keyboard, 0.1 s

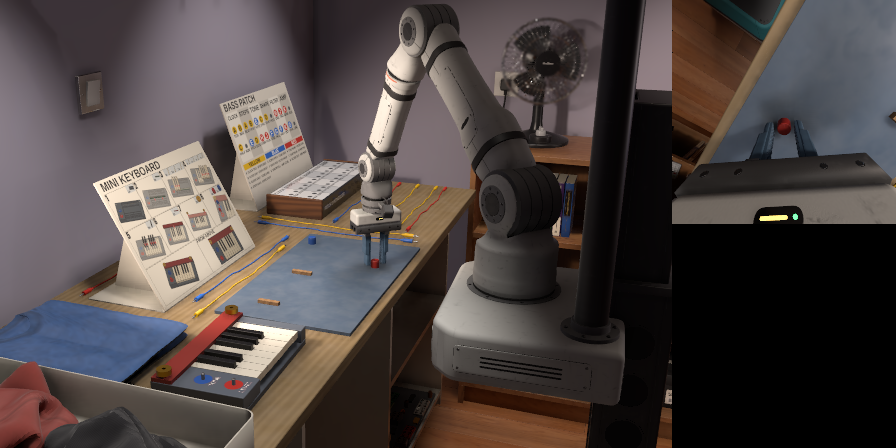R 93 690 1805, 0 100 1, -94 0 -33, 28. Base. Camera 718, 0 32 95, 100 0 0

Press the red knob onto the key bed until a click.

-
